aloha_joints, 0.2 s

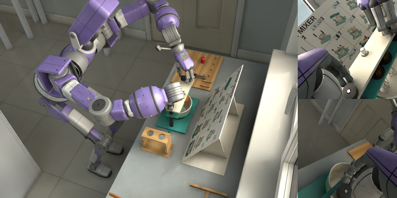R joints 130 29 -82 63 125 -91 -74, 571 -89 166, 0 0 -100, -38 93 0, 26, tips 15 23 125, 24 64 126, 6 63 125, -10 40 66. L joints 145 45 -101 106 83 -58 36, 572 92 167, 1 0 -100, -87 50 -1, 36, tips 15 -21 124, 24 -72 125, 6 -72 125, -10 -41 66. Torso joints 292. Base. Camera 930 -969 1287, -31 59 -75, 92 38 -8
[2.526, 0.782, -1.755, 1.849, 1.455, -1.010, 0.627, 0.37, 0.015, -0.021, 0.124, 0.024, -0.072, 0.125, 0.006, -0.072, 0.125, -0.010, -0.041, 0.066, 2.263, 0.507, -1.433, 1.107, 2.188, -1.592, -1.284, 0.27, 0.015, 0.023, 0.125, 0.024, 0.064, 0.126, 0.006, 0.063, 0.125, -0.010, 0.040, 0.066, 0.292, 0.000, 0.000, 0.000]

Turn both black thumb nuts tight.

[2.531, 0.782, -1.752, 1.847, 1.461, -1.015, 0.623, 0.37, 0.014, -0.022, 0.124, 0.024, -0.072, 0.125, 0.006, -0.072, 0.125, -0.010, -0.041, 0.066, 2.302, 0.693, -1.490, 1.438, 2.059, -1.236, -0.724, 0.09, 0.016, 0.035, 0.122, 0.023, 0.059, 0.124, 0.006, 0.058, 0.122, -0.010, 0.040, 0.065, 0.290, 0.000, 0.000, 0.000]
